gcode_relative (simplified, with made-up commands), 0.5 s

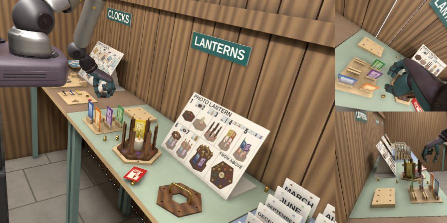R 367 225 195, 6 -1 -100, 100 -5 6, 26, tips 15 26 125, 24 68 125, 6 68 125, -10 41 65, -22 39 60. Base. Camera -32 -948 646, 51 78 -37, 86 -48 16

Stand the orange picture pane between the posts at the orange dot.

G91 G1 X-3.9 Y7.5 Z-67.7 A0.3 B0.3 C6.5 S26.9
